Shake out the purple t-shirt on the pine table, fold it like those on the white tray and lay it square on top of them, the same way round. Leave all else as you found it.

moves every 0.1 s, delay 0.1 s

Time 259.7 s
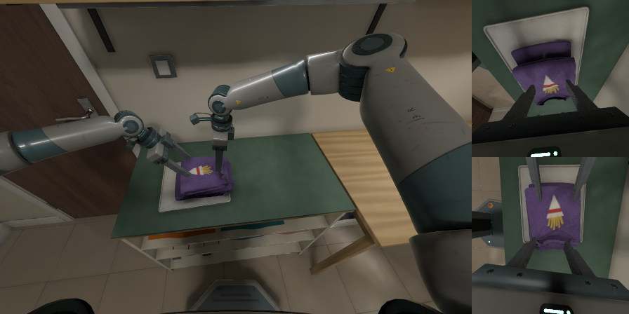C547 R481633366490599498497502600073e563534342 L451640365549587508485500599080e355567303 E500548

R491507501501494499500 L502515496
R490509501501494500500 L502517496
R490512501501495500500 L502518496
R491513501501495500500 L502519496
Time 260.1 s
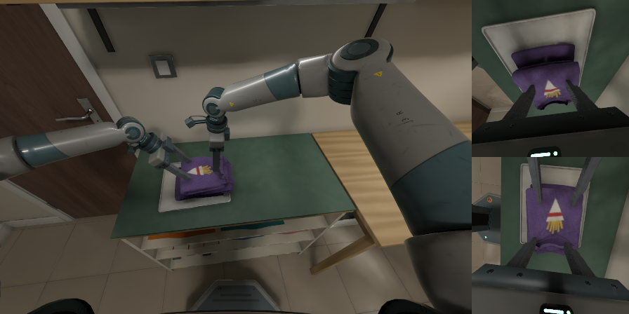C547 R478635366491600498490501599073e559537342 L451645364549587508484500599080e356570303 E500548

R492513500501496499500 L502518497
R493511501501497500500 L502517498e504507503
R495509500501498500500 L502513498e503504503
R497507500501498500500 L501511497
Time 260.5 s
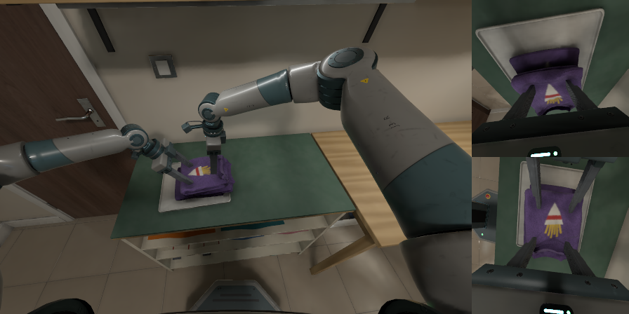C547 R475640367491600498486501599073e556540343 L451650363550586508484500599080e356572303 E500548

hold
hold
hold
hold
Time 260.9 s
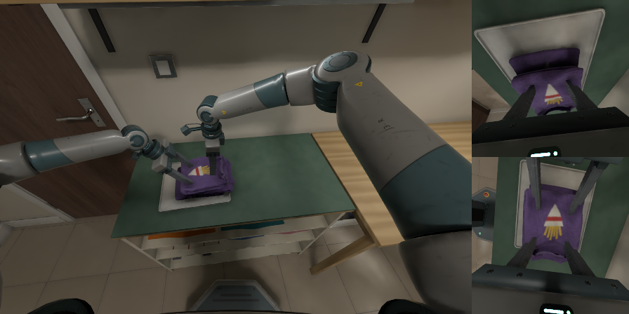C547 R474641368492600499484500599073e554541343 L451650364550586509484499599080e356571304 E500548

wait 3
R501499501
hold
R501499501
hold
R501499500
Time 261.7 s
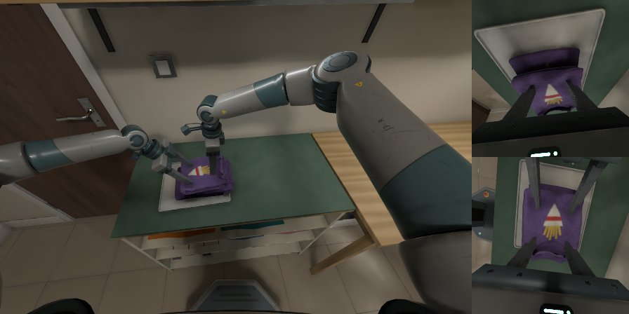C547 R474641368492600499484500599073e554541344 L451650364550586509484499599080e356571304 E500548

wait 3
L501508498
L501506498
L500504498
L500502498
hold
L500502498
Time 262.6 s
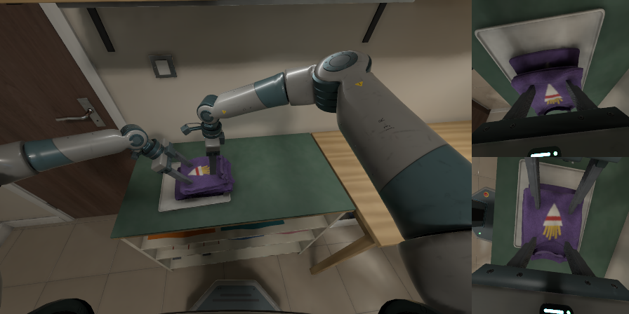C547 R474641368492600499484500599073e554541343 L451650364550586508484500599080e356571303 E500548

hold
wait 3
R501502499500500500503
R501505499500500500506
R502510500
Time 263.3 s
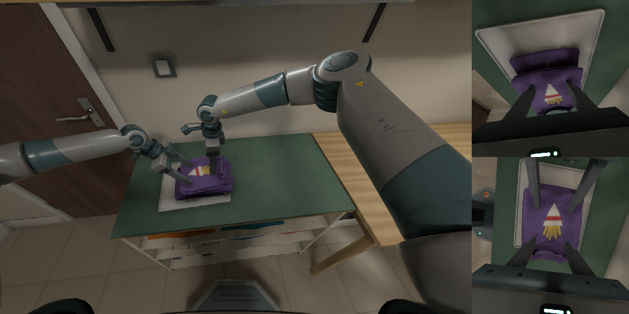C547 R474642368492600499484500599079e554541343 L451650363550586508484500599080e356571303 E500548

R502514500500500500504
R503516501
R503517501e498511500
R504515501e498508500
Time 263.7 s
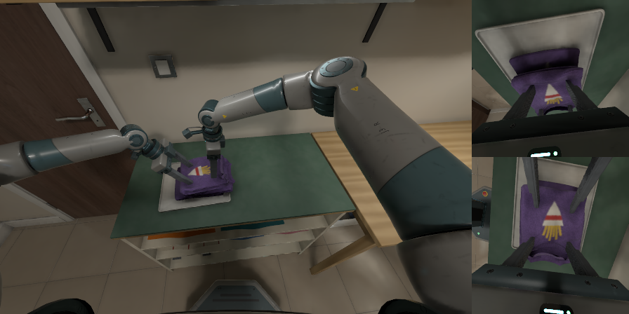C547 R474647368492600498484500599083e554545343 L451650363550586508484500599080e356571303 E500548

R504511500e499506500
R505506500
R507504500
R510502501
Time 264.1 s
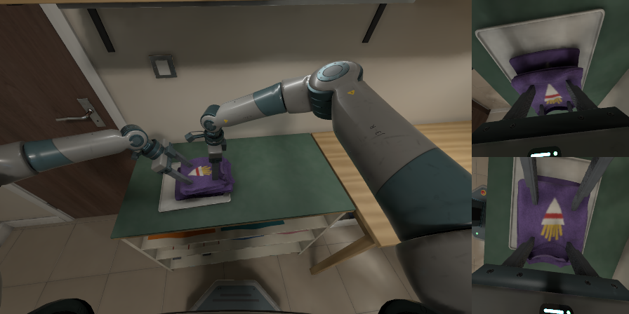C547 R476650368492600498484500599083e554546343 L451650363550586508484500599080e356571303 E500548

R511501501
R513500501
R514500501
R514500502
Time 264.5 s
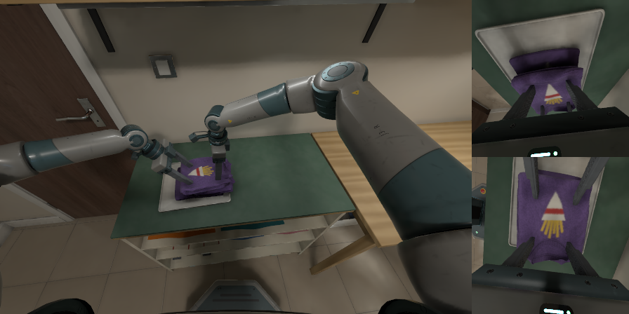C547 R479651369492600499484500599083e558546343 L451650363550586509484500599080e356571303 E500548

R514501502
R513501501
R512501501
R512501501
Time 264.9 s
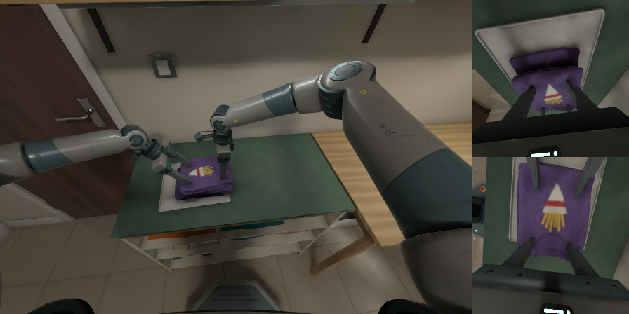C547 R484651370491600498484500599083e561546343 L451650363550586509484500599080e356571303 E500548

R512501502
R512501501
R512501501
R512501501
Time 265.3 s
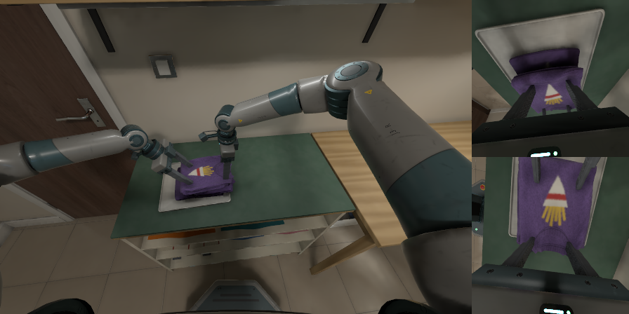C547 R487651370491600498484500599083e564546343 L451650364550586509484500599080e356571303 E500548

R513501502
R513502502
R513502501
R513502501
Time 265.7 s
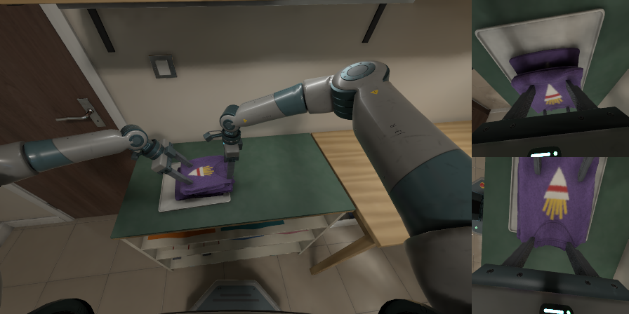C547 R491652371491600498484500599083e568546343 L451650364550586508484500599080e356571303 E500548

R513502501
R513502501
R513501501
R514500501500500501500
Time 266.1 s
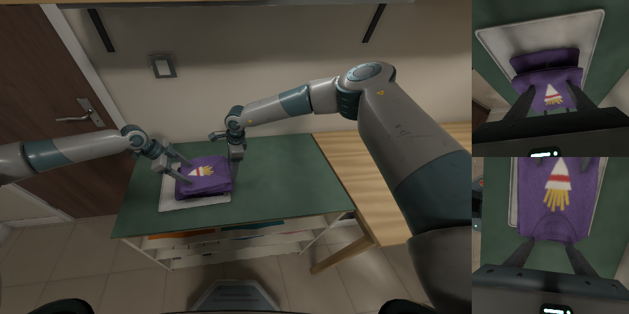C547 R495653372492600498484500599083e571546343 L451650363550586508484500599080e356571303 E500548

R514499502
R515499502500500502500
R515499502500500503500
R515499501499500504500
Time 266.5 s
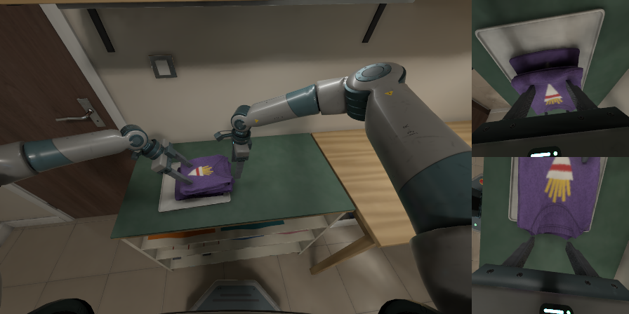C547 R500653372490599498484500599083e576546342 L451650363550586508484500599080e356571303 E500548

R514499501499500504500
R511499501499500504500
R508499500
R505499500500500502500
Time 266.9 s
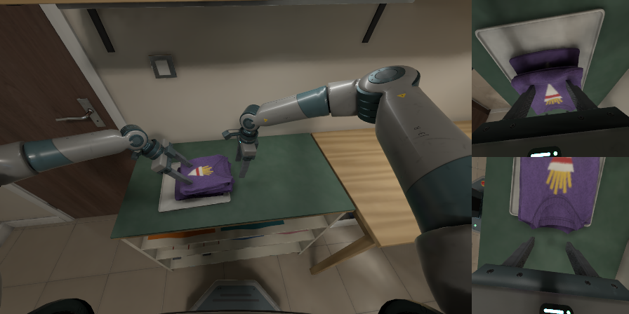C547 R504652373485599497484500599083e582548341 L451650363550586508484500599080e356571303 E500548

hold
hold
hold
L500500498
L499496498
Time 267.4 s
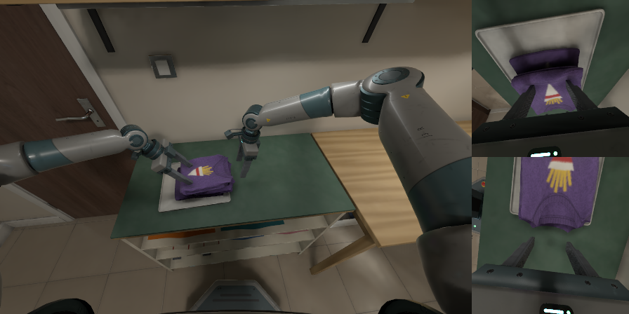C547 R504652373484599498484500599083e583548340 L451650363550586508484500599080e356571303 E500548

L498490498499500502500
L496485498
L495481498499500503500
L495480498
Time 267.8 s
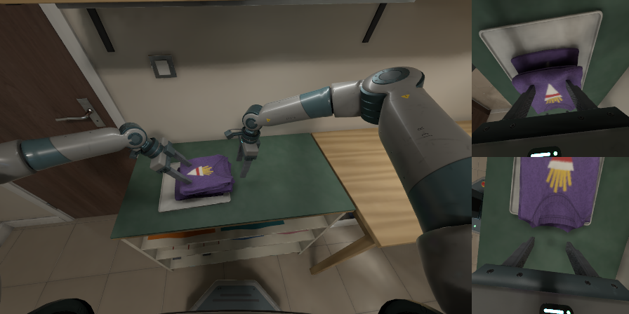C547 R504652373485599497484500599083e583548340 L450647363548587508484500599080e355569302 E500548

R500500498500500501500 L495482497500500503500
L494486498500500503500
L491492497500500504500
L488496497499500504500
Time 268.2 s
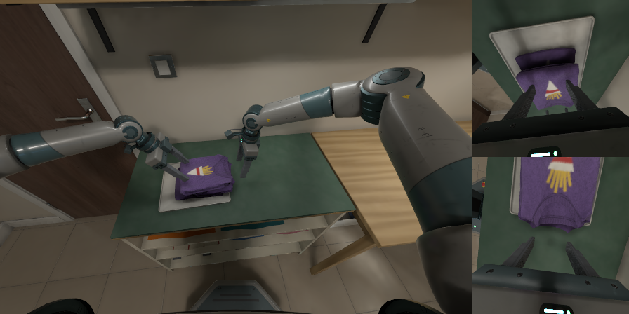C547 R504653373484599497484500599083e584548340 L448642363545589508484500599080e354566302 E500548

L484499496499500505500
R501500499500500501500 L480500495499500506500
L477501494499500507500
R501500499500500501497 L474502494499500508500
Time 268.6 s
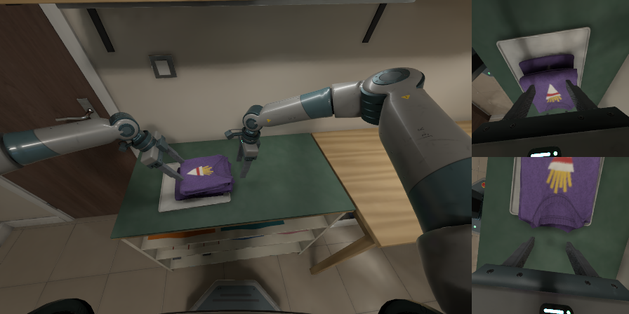C547 R504653373483599497484500599083e584548340 L442642361540591507484500599080e353564300 E500548

L473503494499500508500
L473504494498500508500e496493496
R500500498 L474504493498500508500
R500501498500500500497 L477504494499500507500
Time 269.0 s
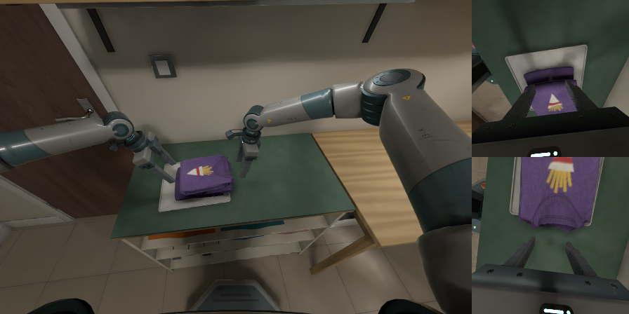C547 R504653373483598497484500599080e584549340 L432643360532595505484500599080e351562298 E500548

R500502498 L481504495499500507500
R500503498 L485505496499500506500
R499504498 L489508497499500505500
R499505498500500500494 L493511497499500505500
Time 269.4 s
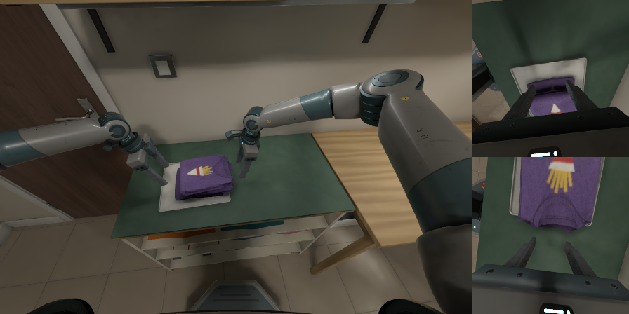C547 R504654372483598497484500599077e584549340 L426645359525597504484500599080e350562297 E500548

R499505498 L495516497499500505500
R499506498 L497520498
R499507498 L497524498500500504500
R499507498500500500495 L498524498500500503500
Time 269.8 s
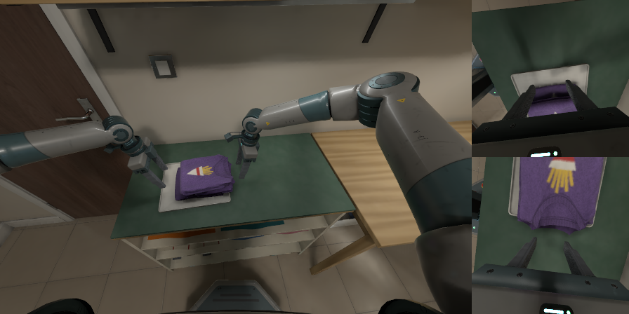C547 R503656372483598497484500599071e583551340 L424651358520598503484500599080e351564298 E500548

R499506498 L499522498500500503500
R499506498 L499520499
R499505498e495503501 L500516499
R499505498501500500496 L500513499e504503505
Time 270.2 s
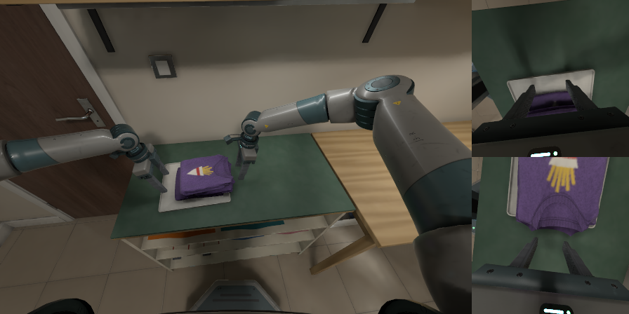C547 R502659372483599497484500599066e582552341 L423659358518598503484500599080e353567299 E500548

R499504498 L501510499e504502505
R499504498 L501508499e504501505
L501507499e503504503
R500502499 L501505499e503504503
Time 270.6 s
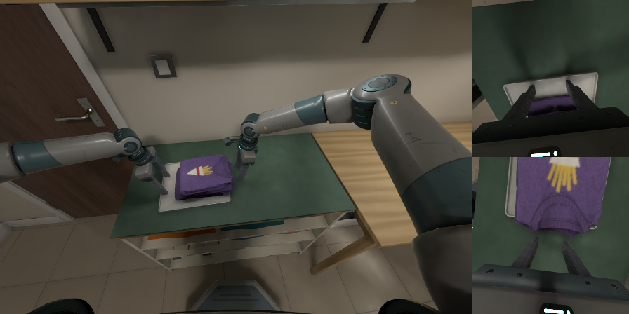C547 R502660372483599498484500599062e581552341 L423662358517598503484500599080e353567300 E500548

L501502499e502505501
Le502502502
hold
hold
